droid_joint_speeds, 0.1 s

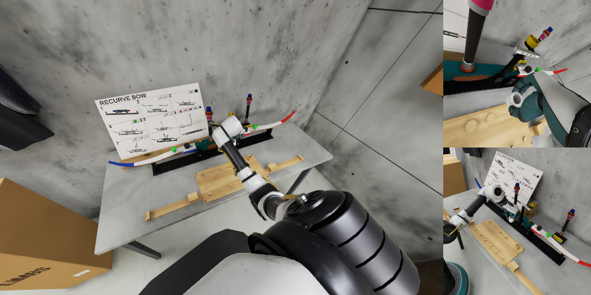R joints 19 19 92 -9 -87 48, 502 -429 176, 0 0 -100, 61 -79 0, 28, tips 15 25 124, 24 68 125, 6 68 125, -10 42 57, -22 41 52. Torso joints 442. Base. Head -34 47. Camera 58 -50 756, 56 -38 -73, -57 -82 0

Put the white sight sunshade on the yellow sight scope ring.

[0.53, 0.13, -0.16, 0.11, -0.27, -0.22, 0.86, 0.000, 0.000, 0.000, 0.000, 0.000, 0.000, 0.000, 0.000, 0.000, 0.000, 0.000, 0.000, 0.000, 0.000, 0.000, 0.000, 0.000, 0.000, 0.00, 0.00, 0.00]
